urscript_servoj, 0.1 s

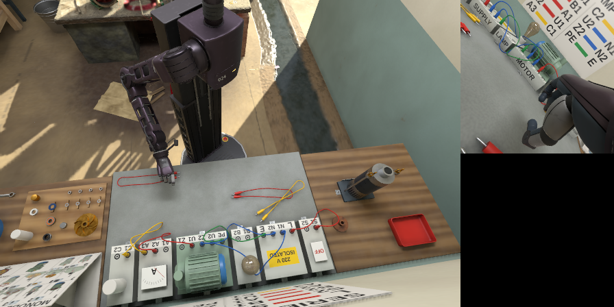R joints -60 15 26 118 -16 -9 46, 190 -389 70, 33 -22 -92, 88 -29 39, 21, tips 13 17 90, 14 63 91, 5 37 62, -8 34 55, -18 33 50. Torso joints 787. Base. Camera 598 -461 1026, -31 33 -89, 68 73 3
servoj([-1.0415, 0.2677, 0.4511, 2.0517, -0.2726, -0.1569, 0.7965])
rq_move(190)
set_thumb([0.013, 0.017, 0.090])
set_index([0.014, 0.063, 0.091])
set_middle([0.005, 0.037, 0.062])
set_ring([-0.008, 0.034, 0.055])
set_little([-0.018, 0.033, 0.050])
set_torso([0.787])
set_base([0.000, 0.000, 0.0000])

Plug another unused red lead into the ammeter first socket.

servoj([-1.1235, 0.3096, 0.4363, 2.0542, -0.1385, -0.1812, 0.8965])
rq_move(189)
set_index([0.014, 0.063, 0.092])
set_little([-0.017, 0.033, 0.049])
